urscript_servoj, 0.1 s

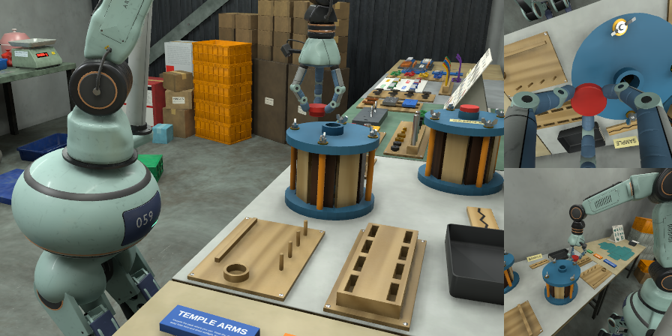R joints -28 12 101 -5 60 -14, 398 207 262, -1 -1 -100, 72 70 -2, 40, tips 0 -27 145, 25 15 146, -24 14 145. Torso joints 270. Base. Camera 698 -905 516, -36 87 -33, 92 38 0
servoj([-0.4896, 0.2089, 1.7673, -0.0850, 1.0549, -0.2409])
rq_move(183)
set_thumb([0.000, -0.027, 0.145])
set_index([0.025, 0.015, 0.146])
set_middle([-0.024, 0.014, 0.145])
set_torso([0.270])
set_base([0.000, 0.000, 0.0000])

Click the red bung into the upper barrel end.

servoj([-0.5625, 0.2856, 1.6232, -0.0844, 1.1219, -0.1749])
rq_move(209)
set_thumb([0.000, 0.008, 0.125])
set_index([-0.017, -0.012, 0.113])
set_middle([0.017, -0.010, 0.112])
set_base([0.000, 0.000, 0.0001])
